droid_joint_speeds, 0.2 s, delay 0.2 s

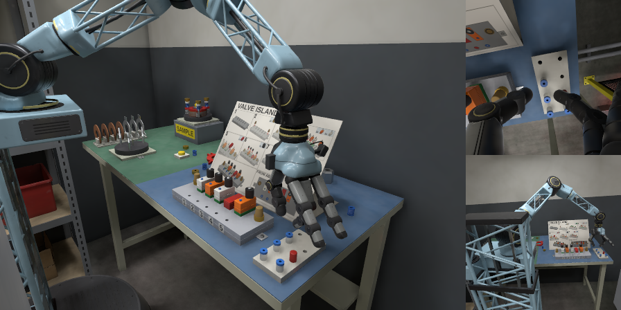R joints 26 59 -45 89 48 51 11, 495 -616 90, -1 -4 -100, -13 -99 4, 35, tips 0 -31 176, 30 122 160, 0 28 178, -30 124 158. Torso joints 594. Base. Camera 64 -1007 443, 54 77 -35, 82 -57 0

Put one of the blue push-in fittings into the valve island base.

[0.01, 0.01, 0.00, -0.02, 0.00, 0.00, 0.00, 0.77, 0.000, 0.000, 0.000, 0.000, 0.000, 0.000, 0.000, 0.000, 0.000, 0.000, 0.000, 0.000, 0.000, 0.000, 0.000, 0.00]
